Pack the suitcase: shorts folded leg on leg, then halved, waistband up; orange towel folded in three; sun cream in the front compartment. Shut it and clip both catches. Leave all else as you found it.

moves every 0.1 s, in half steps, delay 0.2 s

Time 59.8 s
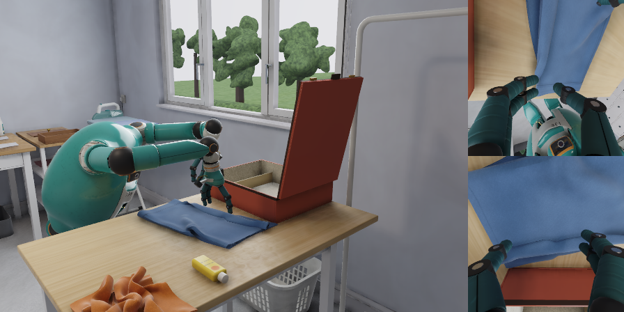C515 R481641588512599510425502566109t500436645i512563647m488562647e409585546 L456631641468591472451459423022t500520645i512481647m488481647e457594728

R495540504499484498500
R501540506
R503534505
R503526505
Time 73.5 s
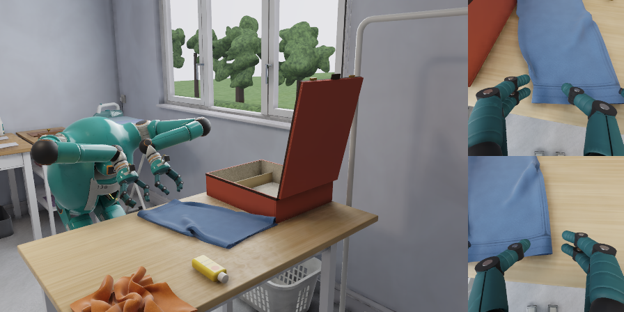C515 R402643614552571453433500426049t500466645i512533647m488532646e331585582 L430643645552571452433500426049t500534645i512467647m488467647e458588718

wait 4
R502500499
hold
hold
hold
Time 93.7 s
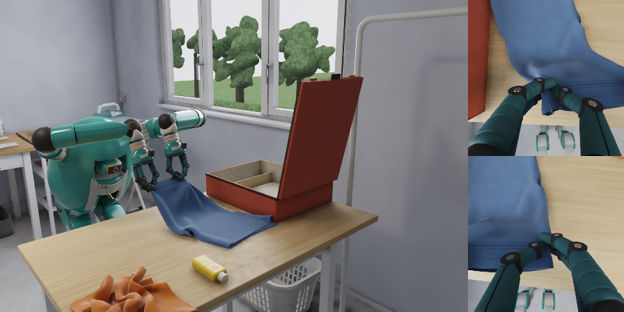C515 R419622594531591474434500425000t500496646i512498645m488509648e331574585 L443623623525593471425500434000t500514643i512509642m488497647e453575711

Rt500519489i500489494m500481491 Lt500488494i500505497m500515492
Rt500522487i500487493m500479490 Lt500485493i500506496m500517491
Rt500524485i500485491m500477488 Lt500483492i500508495m500519490
Rt500526483i500484490m500475487 Lt500481490i500509494m500521488
Rt500527482i500483490m500475486 Lt500479489i500510493m500521487
B501500500
Li500509494 B507500500
B519501500
B532502500
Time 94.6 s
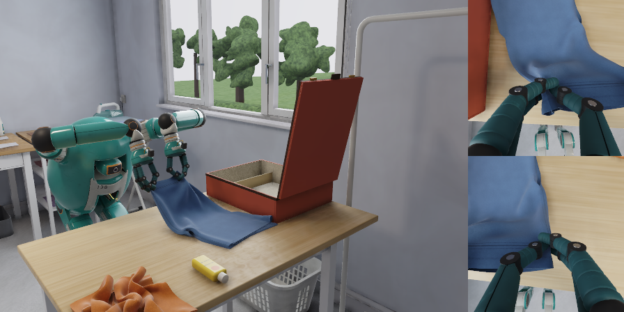C515 R419621594531591473434500425000t500497645i512496645m488508648e332574584 L443623623525593471425500434000t500513643i512511641m488498646e454575710

B544502500
B553502500
B559503500
B561503500
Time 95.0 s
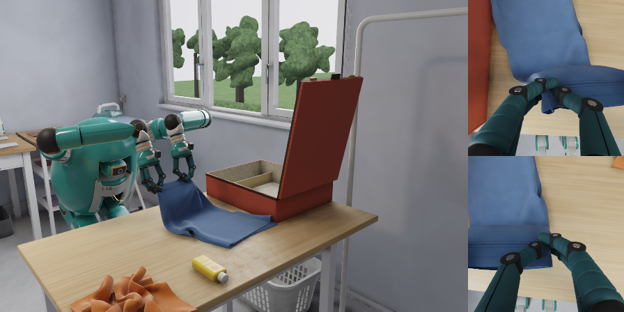C515 R431621584531591473434500425000t500497645i512496645m488508648e346574573 L455623613525593471425500434000t500513643i512511641m488498646e467575699

L503500500 B561503500
B558503500
B551502500
B542502500
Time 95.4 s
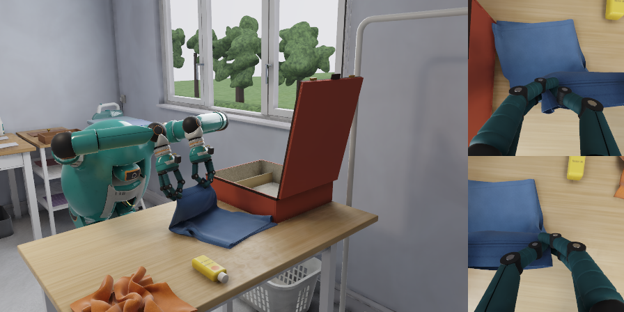C515 R452622567531591474434500425000t500497645i512496645m488508648e366574555 L476623596525593471425500434000t500513643i512511641m488498646e488575681

B531502500
R497496502 B519501500
hold
hold
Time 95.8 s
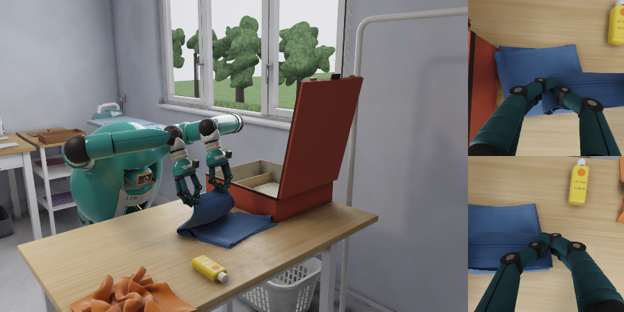C515 R465622555531591474434500425000t500497645i512496645m488508648e377574546 L489623584524593472425500434000t500513643i512511641m488498646e499575672

hold
hold
hold
hold
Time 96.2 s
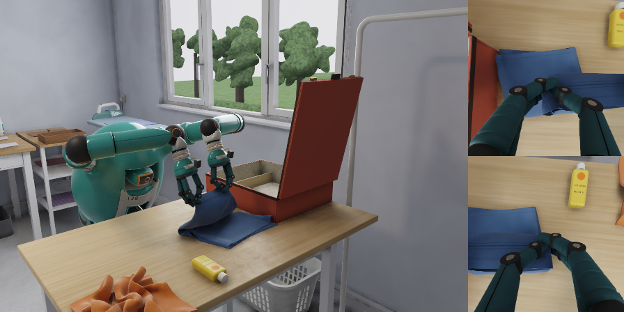C515 R465621555531591473434500425000t500497645i512496645m488508648e377574546 L489622585525593471425500434000t500513643i512511641m488498646e499575672

hold
R504504499501500502500 L503504498501500502500
R511510494504500505500 L511510494505500503500
R518518491506500508500 L518516491508498507500
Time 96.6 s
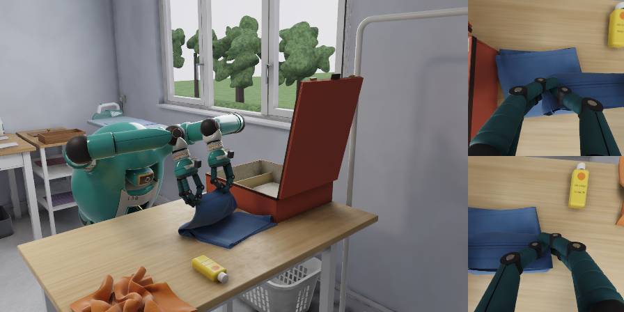C515 R465622555531592474434500425000t500497645i512496645m488508648e378574546 L489623584524593472425500434000t500513643i512511641m488498646e499576671

R523522487507500509500t500525484i500486491m500477488 L523520487508498507500t500482491i500507495m500519489
R523522487509500511500t500527482i500484490m500475487 L523522487509498508500t500480489i500509494m500521487
R521522488509500511500 L521522488509498508500
R521524488507500509500t500525484i500486491m500476488 L521524488509498508500
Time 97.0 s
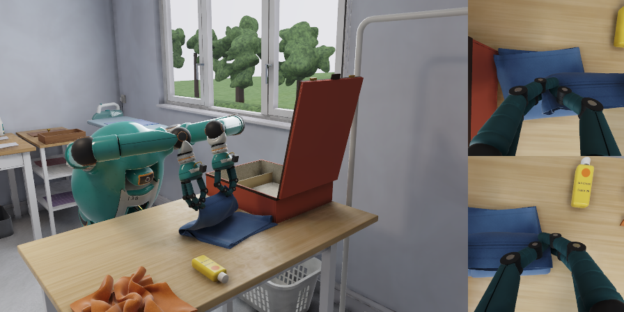C515 R470626553524595479434500425000t500497645i512496645m488509648e384577548 L494627582519596478426500433000t500513643i512511641m488498646e498578668

R520526489507500509500t500520489i500490494m500481491 L518524488509498508500t500485493i500506497m500517491
R518526491507500509500t500514493i500495497m500486494 L517524489509498508500t500491496i500501499m500513493
R518526491509500508500t500513493 L517526489509498508500t500494498i500499501m500510495
R517526492509500508500 L517528489509498508500
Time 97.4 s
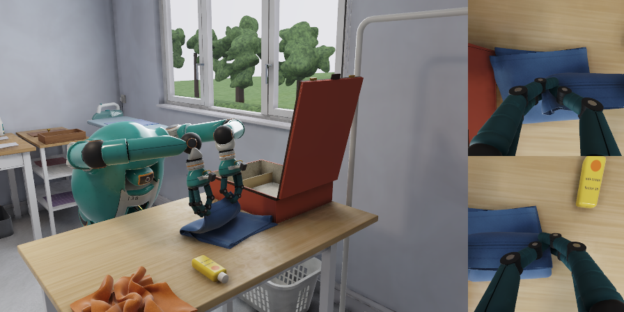C515 R474631551517597485434500425000t500497645i512497645m488509648e391581551 L497632579514598484427500432000t500513643i512510641m488498647e496582662

R515528493507500509500 L515528490509498508500
R514530492507498509500 L514528492508500507500
R515530493506498508500 L515528490508498507500
R515530493506500508500 L514528492509498508500
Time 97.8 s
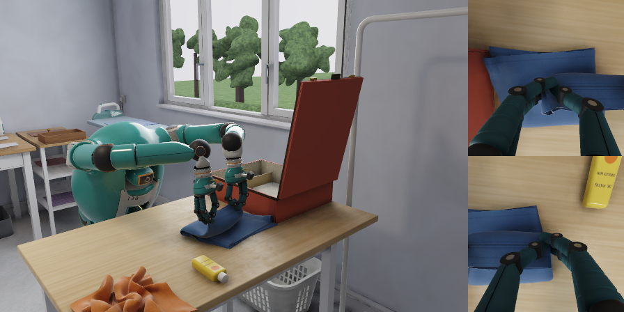C515 R477638549509599492435500424000t500496645i512498645m488509648e398585555 L501639577507599492427500431000t500514643i512509642m488498647e493586656

R512530493506500508500 L512530493509498508500
R511528494506498508500 L512528493508498507500
R509524495505498506500 L509524493507498505500
R506518495504500505500 L505518496505498503500
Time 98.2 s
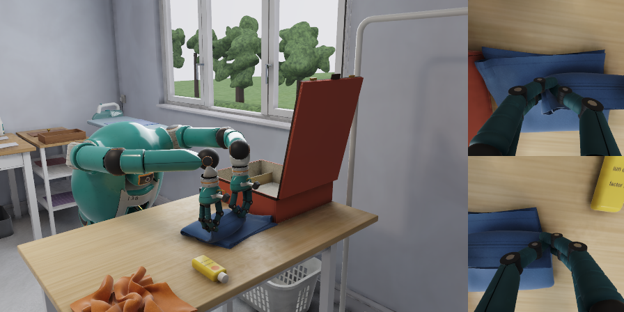C515 R480644548504600497435500424000t500496645i512498645m488509648e405589561 L503645576501600499429500430000t500514643i512509642m488498647e488590649

R503512498502500503500 L503512498504500502500
L502506499501500502500
R500502500
L500500500500500500500
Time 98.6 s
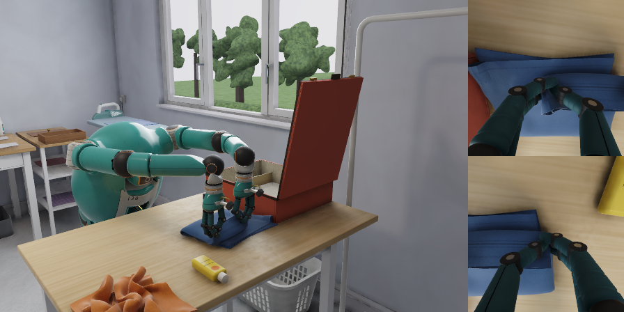C515 R481648547500600500436500424000t500496645i512498645m488509648e408591564 L505648575498600502429500430000t500514643i512509642m488498647e484592646

hold
hold
hold
hold
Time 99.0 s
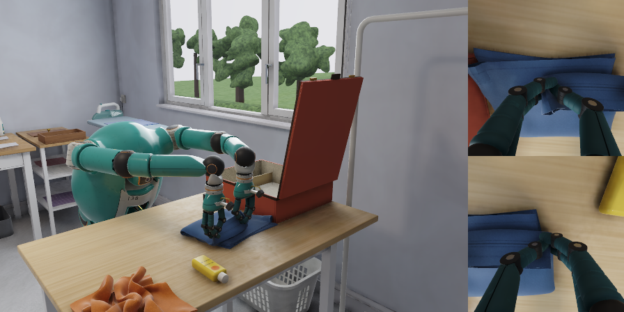C515 R481648547501600500436500424000t500496645i512498645m488509648e408591564 L504648575498600502429500430000t500514643i512509642m488498647e484592645

R500500500501500502500
hold
hold
hold
R502498499499500498500 L503498498
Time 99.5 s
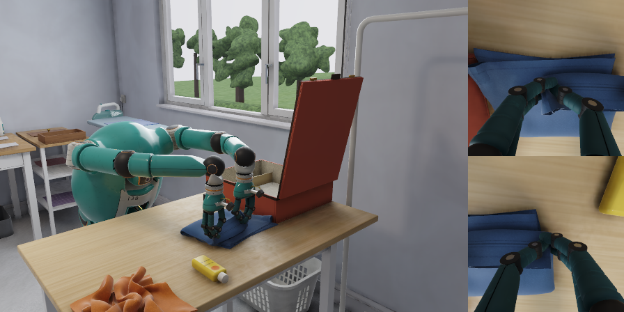C515 R481648547500600500436500424000t500496645i512498645m488509648e408592564 L504648575498600502429500429000t500514643i512509642m488498647e484592645

R506496498 L508496497
R506494495 L509494495
R508494497499500498500 L508494494
R508494494 L508494494499500498500
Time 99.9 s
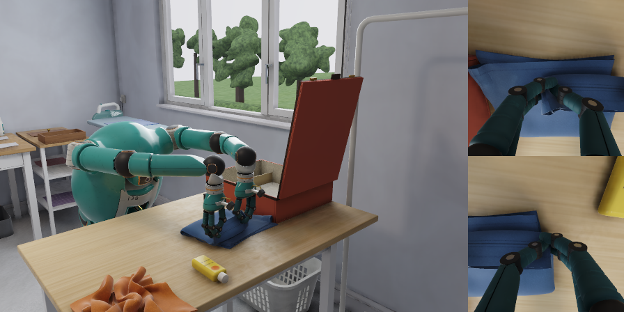C515 R482647546501600500436500424000t500496645i512498645m488509648e409591565 L506648574498600502429500430000t500514643i512509642m488498647e482591644

R506496495497500500500 L508496497
R504498499 L506498498
hold
hold
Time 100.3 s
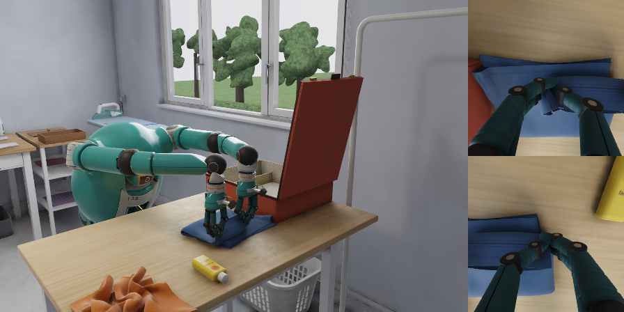C515 R483646546501600498436499424000t500496645i512498645m488509648e411591567 L507647573498600502429500429000t500514643i512509642m488498647e480591642

hold
hold
R500500497 L503498500
R499498496t500506496i500500499m500492496 L503498500499500498500t500497499i500493502m500504497
R498498497500500497500t500493499i500513501m500503498 L503498500t500503501i500480504m500491499
